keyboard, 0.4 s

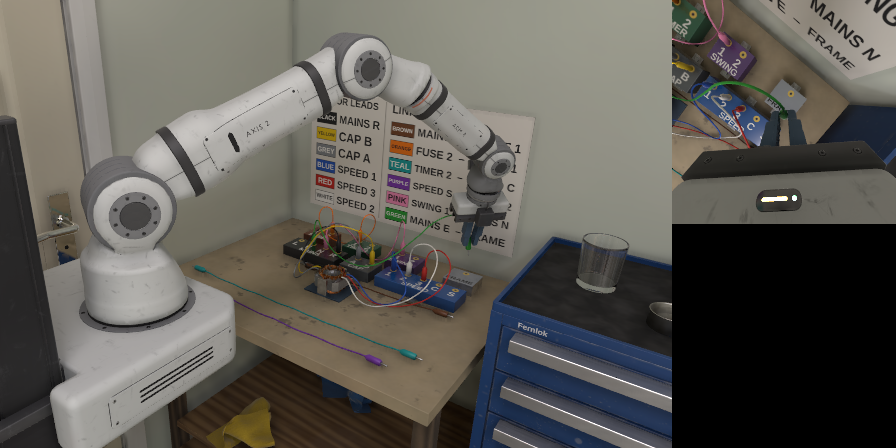R 318 467 1126, -1 94 34, 99 -4 14, 11. Base. Camera 602, 1 36 93, 100 -3 0

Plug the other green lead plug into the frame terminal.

> d13 f34 w23 i11 e4 j4 x11
